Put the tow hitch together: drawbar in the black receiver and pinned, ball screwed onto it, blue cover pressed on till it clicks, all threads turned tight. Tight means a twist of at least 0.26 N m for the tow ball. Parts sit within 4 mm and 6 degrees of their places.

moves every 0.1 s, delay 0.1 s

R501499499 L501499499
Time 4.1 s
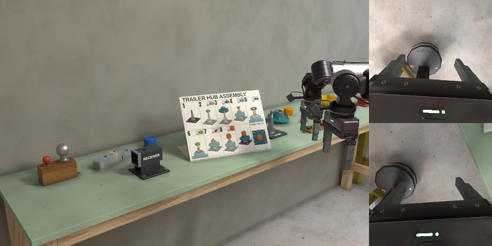C518 R622631611500600500491500600110e696564593 L604608497500600500492500600110e683556453

R501498499
R501496499e498497500 L501496499e498498501
R501492499e498493501 L502493499e498494501
R502489499e498490501 L502489499e498490501
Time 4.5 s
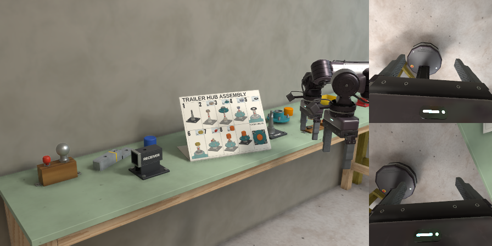C518 R622630611500600500491500600110e696563593 L603607497500600500492500600110e683556453

R502486499e498487501 L502487499e498488501
R501484499e498484501 L501484498e498485501
R501481499e498481500 L501481499e497482502
R501478499e497479500 L501478499e497481502
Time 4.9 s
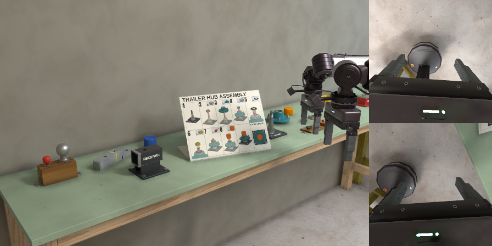C518 R622624611500600500491500600110e696558593 L604601497500600500492500600110e683550453

R501474499e497478498 L501475499e498480502
R501472499e496477496 L501472499e498481502
R501475499e497479498 L502476499e498481502
R501480499e498481501 L502480499e498481502
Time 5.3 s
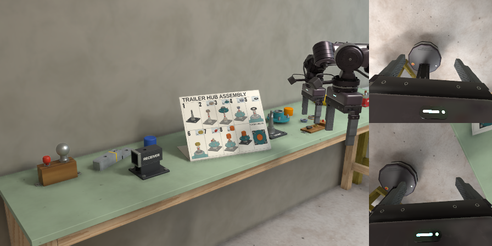C518 R622612611500600500491500600110e696548592 L603589497500600500492500600110e683540453

R501480500e498480501 L501480499e497481502
R501478500e498479500 L501479499e497481501
R501478499e498480500 L502479499e498481501
R502480498e498481501 L502480499e498481501
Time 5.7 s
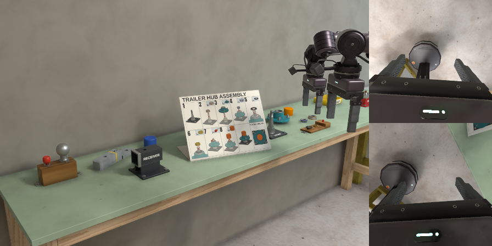C518 R622603612500600500491500600110e696538592 L604581497500600500492500600110e683531453

R502479499e498480500 L501479499e497481502
R501478499e497479499 L501478499e497481502
R501479499e497480500 L501479499e498481501
R501480499e498481501 L502481499e498481501
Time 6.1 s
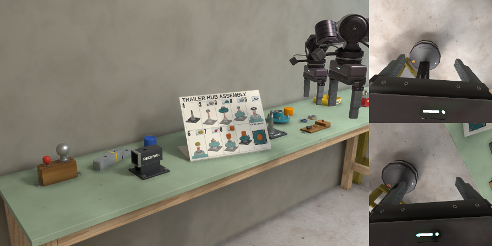C518 R622594611500600500491500600110e696529592 L604571497500600500492500600110e683522453

R501478499e497480500 L502479499e498481502
R501478499e497480500 L502478499e498481502
R502480499e498480501 L501480499e497481502
R502479499e498480500 L501479498e497481502
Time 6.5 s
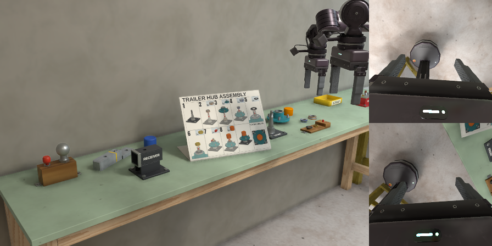C518 R622585611500600500491500600110e696520592 L604562497500600500492500600110e683513453

R501478499e497480500 L502479499e498481502
R501479499e497480500 L502480499e498481501
R501478499e497480500 L501479499e497481501
R502479499e497480500 L501478498e497481502
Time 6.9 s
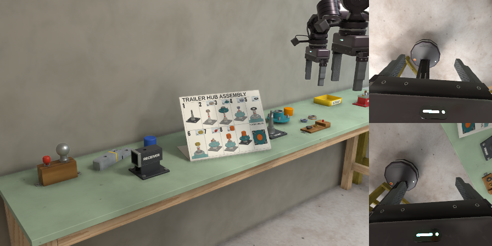C518 R622576612500600500491500600110e696511592 L604553497500600500492500600110e683504453

R502480499e498480500 L502480498e497481502
R501479499e497480500 L502479499e498481502
R501479499e497480500 L501479499e497481501
R501478498e497480500 L501479499e497481502
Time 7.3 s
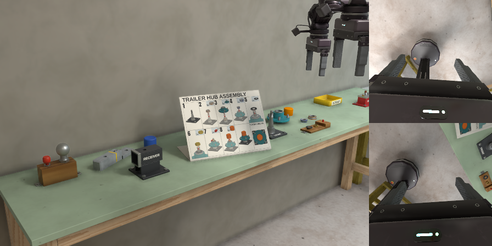C518 R622568612500600500491500600110e696502592 L604545497500600500492500600110e683495453

R502478498e497480500 L502479499e497481502
R502480499e498480501 L502480499e498481502
R502479499e497480500 L502479498e497481502
R501478499e497480500 L502478499e497481502
